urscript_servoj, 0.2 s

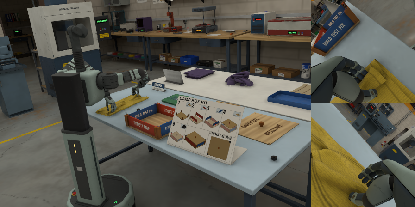R joints 87 19 68 45 28 -44 -108, 630 -84 840, -4 19 -98, 34 93 17, 32, tips 13 17 104, 18 62 105, 3 62 105, -11 61 102. L joints 110 11 48 122 15 -4 -91, 283 -29 828, -7 9 -99, 28 96 7, 32, tips 13 -17 104, 17 -62 105, 3 -62 105, -10 -62 102. Torso joints 707. Base. Camera -1483 -1239 1613, 85 39 -34, 38 -92 -10
servoj([1.5124, 0.3317, 1.1875, 0.7778, 0.4919, -0.7598, -1.8855]) # right
rq_move(153) # right
set_thumb([0.013, 0.017, 0.104]) # right
set_index([0.018, 0.062, 0.105]) # right
set_middle([0.003, 0.062, 0.105]) # right
set_ring([-0.011, 0.061, 0.102]) # right
servoj([1.9165, 0.1961, 0.8325, 2.1344, 0.2595, -0.0710, -1.5836]) # left
rq_move(153) # left
set_thumb([0.013, -0.017, 0.104]) # left
set_index([0.017, -0.062, 0.105]) # left
set_middle([0.003, -0.062, 0.105]) # left
set_ring([-0.010, -0.062, 0.102]) # left
set_torso([0.707])
set_base([0.000, 0.000, 0.0000])

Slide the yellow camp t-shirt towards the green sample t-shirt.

servoj([1.5008, 0.3352, 1.2013, 0.7763, 0.4751, -0.7625, -1.8857]) # right
set_ring([-0.011, 0.061, 0.103]) # right
servoj([1.9305, 0.1872, 0.8283, 2.1341, 0.2754, -0.0818, -1.5789]) # left
rq_move(154) # left
set_thumb([0.012, -0.017, 0.104]) # left
set_index([0.018, -0.062, 0.106]) # left
